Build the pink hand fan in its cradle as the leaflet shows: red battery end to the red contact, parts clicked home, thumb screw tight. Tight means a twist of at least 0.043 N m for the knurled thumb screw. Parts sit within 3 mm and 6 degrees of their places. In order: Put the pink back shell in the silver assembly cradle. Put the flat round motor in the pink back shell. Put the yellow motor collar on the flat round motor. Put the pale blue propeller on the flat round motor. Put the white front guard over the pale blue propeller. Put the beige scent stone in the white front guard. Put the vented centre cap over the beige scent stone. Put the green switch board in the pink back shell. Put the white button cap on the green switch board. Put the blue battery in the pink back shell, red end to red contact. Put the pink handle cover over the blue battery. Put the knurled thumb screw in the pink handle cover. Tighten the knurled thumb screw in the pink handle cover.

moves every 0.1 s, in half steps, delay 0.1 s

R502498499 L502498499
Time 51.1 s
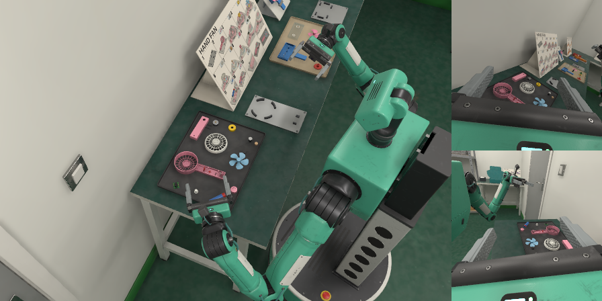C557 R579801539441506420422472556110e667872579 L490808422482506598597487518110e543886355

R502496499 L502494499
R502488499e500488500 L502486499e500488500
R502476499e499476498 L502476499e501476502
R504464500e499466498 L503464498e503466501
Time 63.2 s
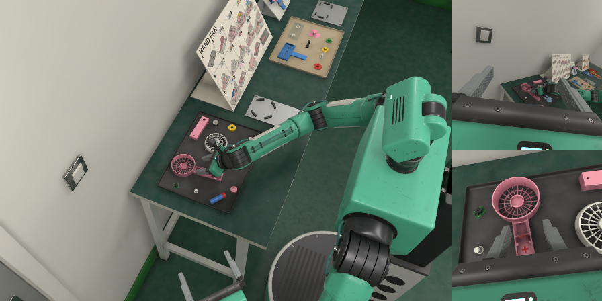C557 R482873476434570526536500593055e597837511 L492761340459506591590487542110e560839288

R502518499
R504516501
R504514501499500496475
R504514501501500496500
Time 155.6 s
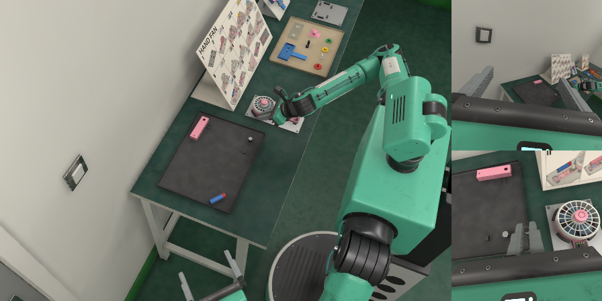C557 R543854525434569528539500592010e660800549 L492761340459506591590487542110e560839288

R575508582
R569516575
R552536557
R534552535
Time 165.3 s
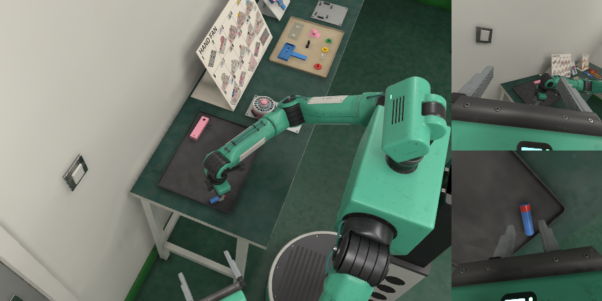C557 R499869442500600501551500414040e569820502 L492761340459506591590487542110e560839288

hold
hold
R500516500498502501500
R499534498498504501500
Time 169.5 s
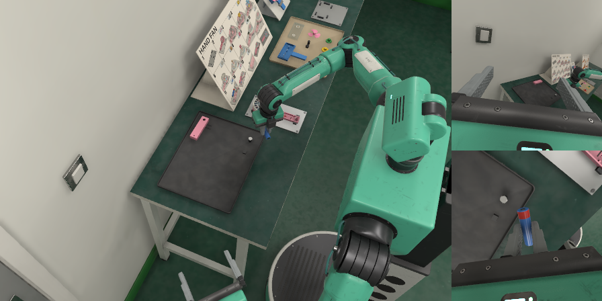C557 R546855504500600500594500533017e626793553 L492761340459506591590487542110e560840288

R546498558500462500500
R547500560500460500500
R547500560500460500500
R546498558500462500500
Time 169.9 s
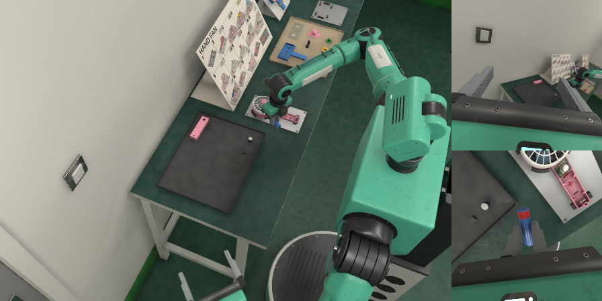C557 R556855518500600500579500561017e640786556 L492761340459506591590487542110e560840288

R546496558500462500500
R546500558500462500500
R546508556500462500500
R543520555500464500500
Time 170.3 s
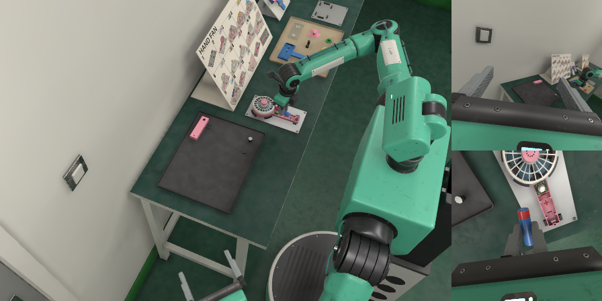C557 R566855531500600500558500581017e653778557 L492761340459506591590487542110e560840288

R533538541500474500500
R521554524500484500500
R511556510500492500500
R505546503
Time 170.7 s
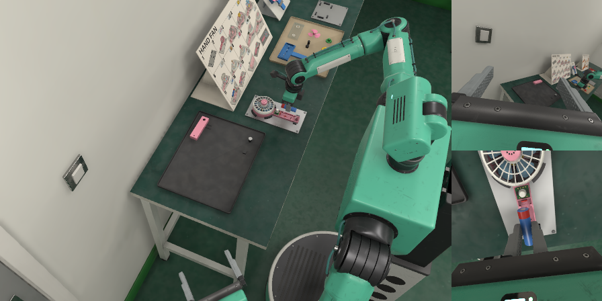C557 R572863540500600500541500591017e658776556 L492761340459507591590487542110e560840288

R502524499
hold
hold
R501498498
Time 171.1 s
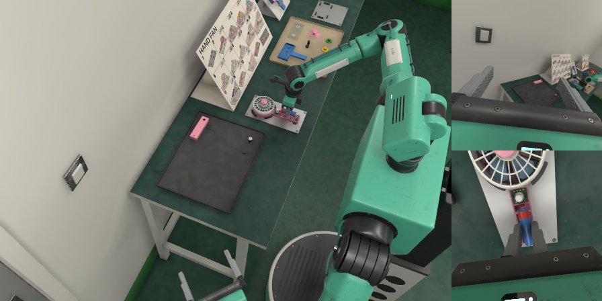C557 R573870541500600500540500592017e657778556 L492761340459507591590487542110e560840288

hold
hold
R501498498
R501498496
hold
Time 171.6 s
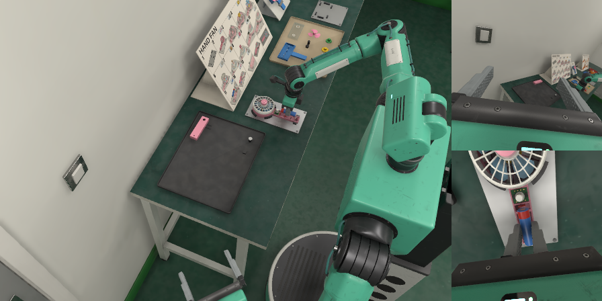C557 R573870540500600500540500592017e657778556 L492761340459507591590487542110e560840288

hold
hold
R501502498
R503504495501498502500
R503510497e496498501
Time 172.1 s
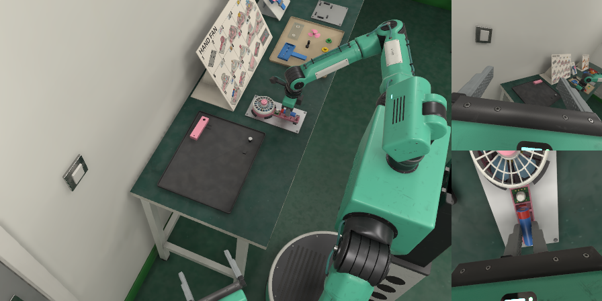C557 R573870540500600500540500592017e657779556 L492761340459507591590487542110e560840288

R502512499e494498502
R500512500
R499510498
hold
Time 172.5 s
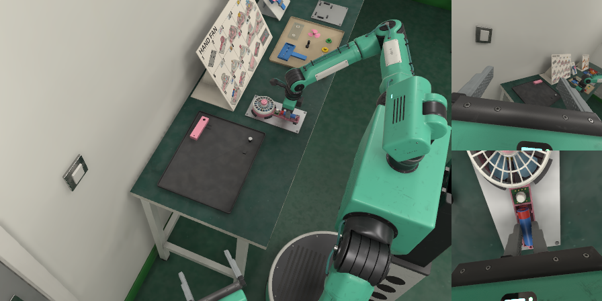C557 R573873540499600500539500592017e656778556 L492761340459507591590487542110e560839288

hold
R502504499
R502508499
R501512498
R501512498
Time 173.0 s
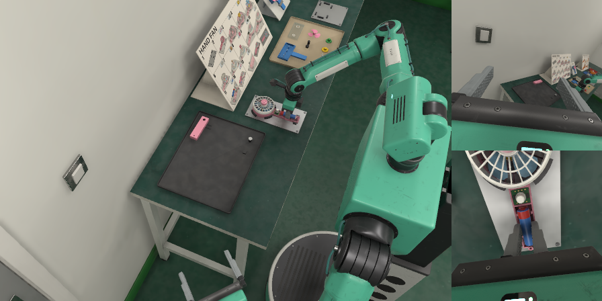C557 R573874540499600500539500592017e656779556 L492761340459506591590487542110e560839288

hold
R501504498500500500510
R501500498500500500507
hold
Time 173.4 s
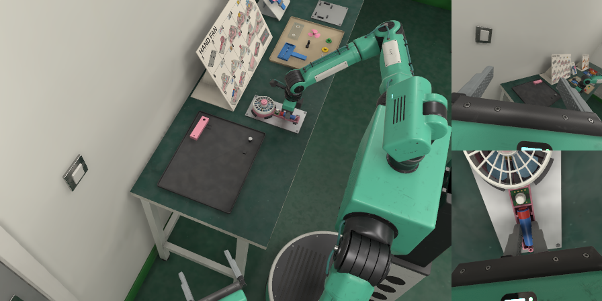C557 R573875540499600501539500592025e656779556 L492761340459507591590487542110e560839288

R502498499
R502496499
R502484499
R502474499
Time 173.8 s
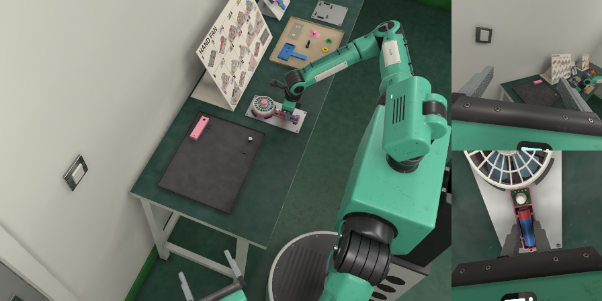C557 R573875540499600501539500592024e656780556 L492761340459507591590487542110e560839288

R502478499
hold
R500496500
R500498500500500500476
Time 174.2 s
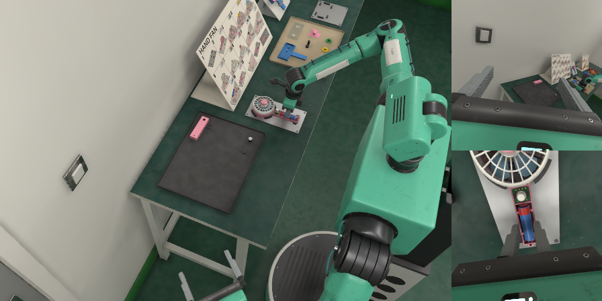C557 R573871540499600501539500592024e657778556 L492761340459507591590487542110e560839288

hold
hold
hold
hold
R502504499
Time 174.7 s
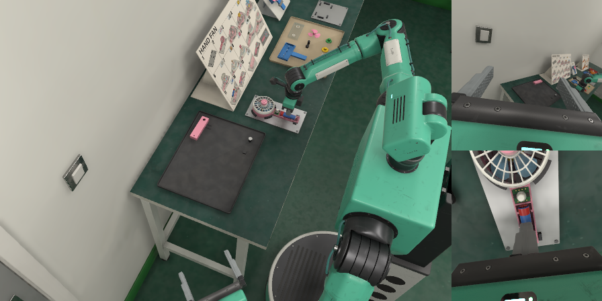C557 R573871540499600501539500592000e657778556 L492761340459507591590487542110e560839288

R502510499
R501516498
R501520498
hold
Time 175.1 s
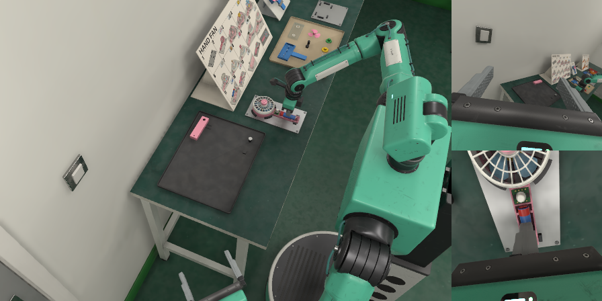C557 R573872540499600501539500592000e656779556 L492761340459506591590487542110e560839288

hold
R502508499
R502498499
R501494498
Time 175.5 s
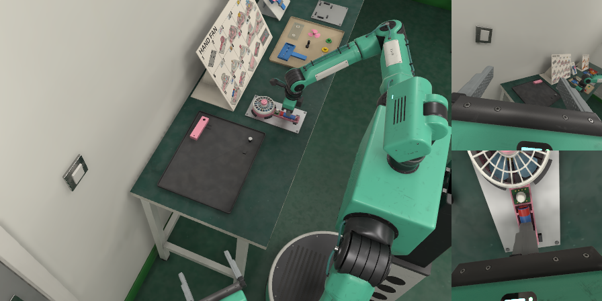C557 R573872540499600501539500592000e656779556 L492762340459506591590487542110e560839288

R501490498500500500528
R501486498
R502488499
R502492499
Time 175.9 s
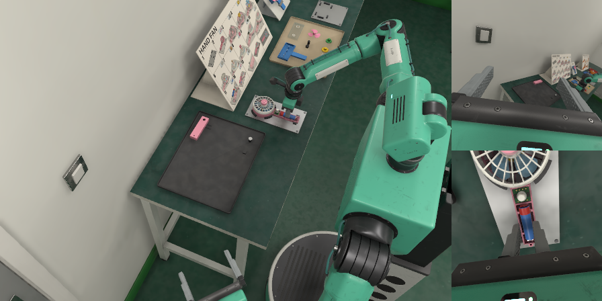C557 R573871540499600501539500592028e656778556 L492761340459507591590487542110e560839288

hold
hold
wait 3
R500472500
R496446499502504501500
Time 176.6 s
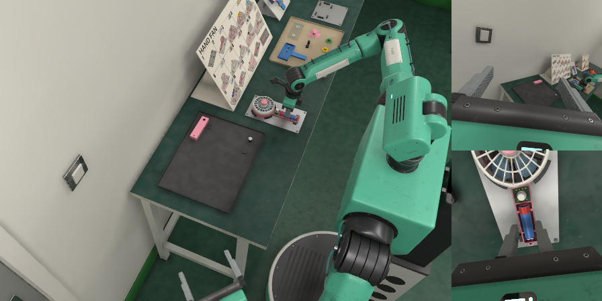C557 R573870540499600501539500592028e657778556 L492761340459507591590487542110e560839288

R474436495507514502500
R448442491509524504503
R431464489514530505500
R425486489516534506505
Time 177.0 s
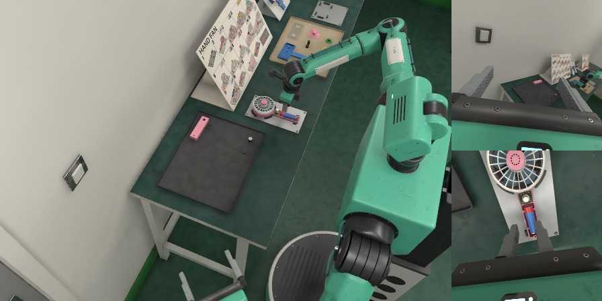C557 R567858539498600505548497588028e655777556 L492761340459506591590487542110e560839288

R425498489516534506500
R425498489516534506500
R427498488517534508500e416532493
R427498488519536508503e414532489
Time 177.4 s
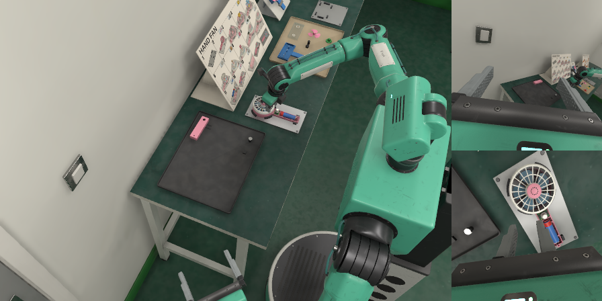C557 R551857537497599516569490572033e640785556 L492761340459507591590487542110e560839288

R425496489518536506500
R426498486516534506500
R427496488517534508500
R429496488517534508504
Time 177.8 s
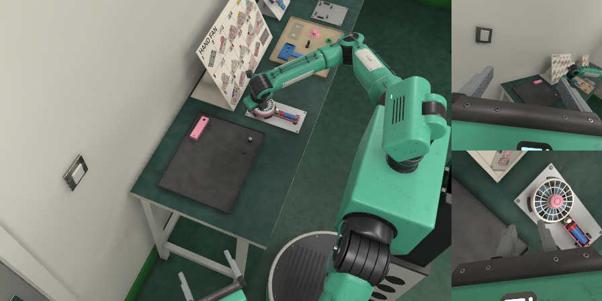C557 R535857534498596529585486550036e622792553 L492761340459507591590487542110e560839288

R429496488516534506500
R429498488516534506500
R429498488518534506500
R429496488519534508503
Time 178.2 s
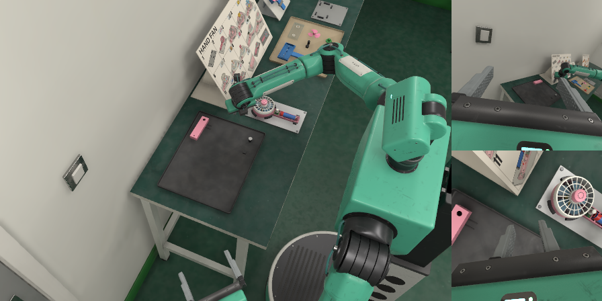C557 R519856532503592539596486525040e603798546 L492761340459507591590487542110e560839288

R429494488517534508500
R429496488517534508500
R429496488517536508500
R430496487516534506504
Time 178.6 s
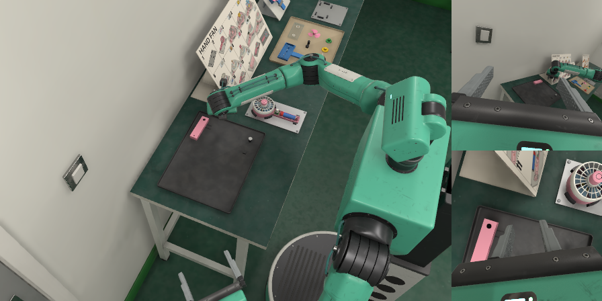C557 R503856529511587548599489498043e585801534 L492761340459507591590487542110e560839288

R429496488516534506500
R430498487517534508500
R437518488515530509500
R448540491512524507500
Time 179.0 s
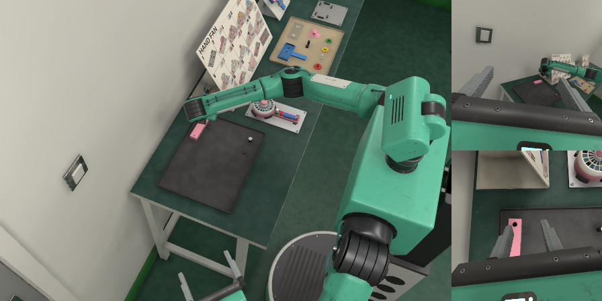C557 R488856526521582554595495471047e567800518 L492761340459507591590487542110e560839288

R470550496509516504500
R491548498
R502530501
R503510503
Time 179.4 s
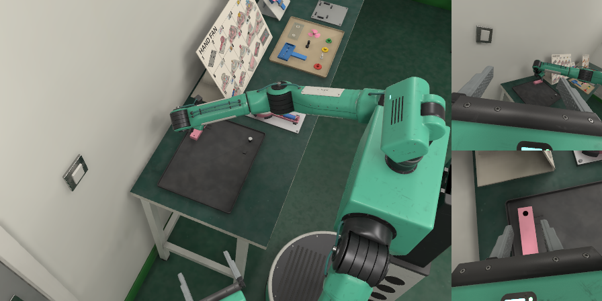C557 R480866524527579556591499458047e557802502 L492762339459506591590487542110e560839288

hold
hold
hold
hold
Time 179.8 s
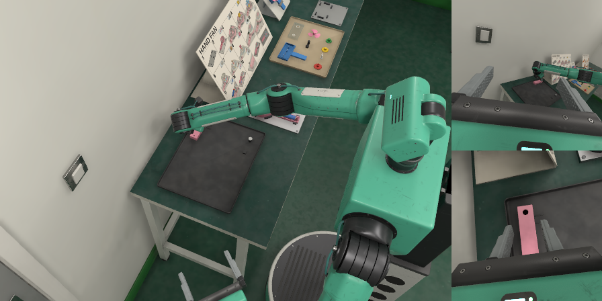C557 R480867524526579556591500459047e557802501 L492761340459506591590487542110e560839288

R505498503
hold
R505498503
hold
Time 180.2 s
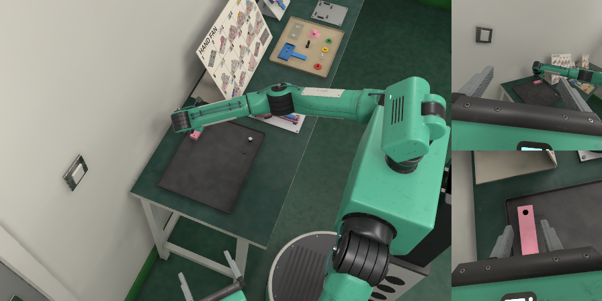C557 R480867525526579556591500459047e557802502 L492761340459506591590487542110e560840288

hold
hold
R502516501500502500500
R501534502500504500500
R500538500500504500500
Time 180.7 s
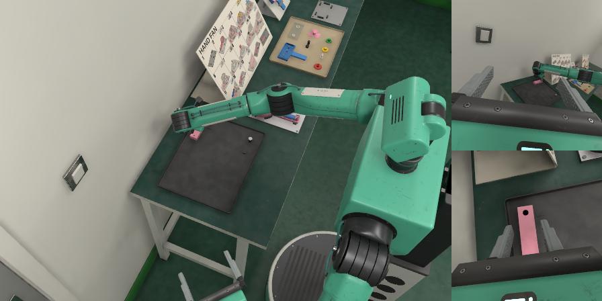C557 R480868525526579556591500458047e557803501 L492761340459506591590487542110e560839288

R502530499
R504520501
R504510501
hold
